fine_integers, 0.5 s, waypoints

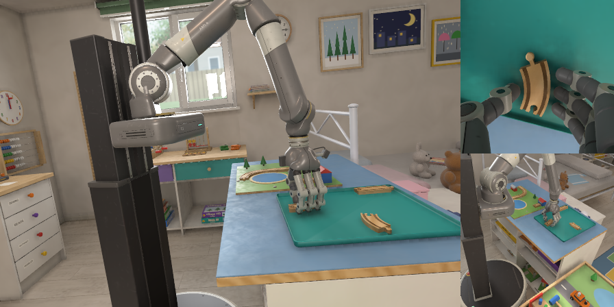R 498 64 808, 0 0 -100, 56 -83 0, 50, tips 0 -38 176, 30 35 178, 0 35 178, -30 36 178. Base. Camera 591 -783 1121, -34 92 -17, 94 33 -10
49840,6367,80802,30055,9112,5,5026,0,-3812,17589,3034,3521,17814,0,3544,17827,-3034,3552,17807,0,0,0

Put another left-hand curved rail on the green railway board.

49803,6397,80492,30107,8991,67,4028,0,-3308,17582,3034,2997,17798,0,3032,17800,-3034,3041,17790,-91,0,4
